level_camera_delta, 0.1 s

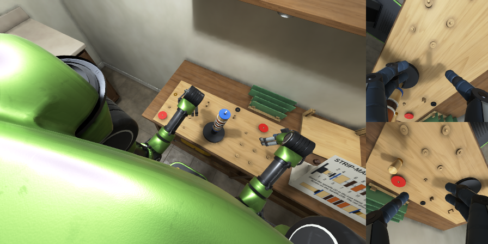R 468 708 216, -11 95 29, -94 0 -35, 67, tips 0 -43 145, 12 41 147, -12 41 147. L 68 733 418, 10 99 -1, -3 2 100, 67, tips 0 43 146, 12 -41 147, -12 -42 147. Base. Camera 911, 0 91 40, 100 0 0

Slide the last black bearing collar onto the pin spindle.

R500500500500500500501t500500500i500500500m500500500 L464531557501490504501t500500500i500501500m500500500 B500500500
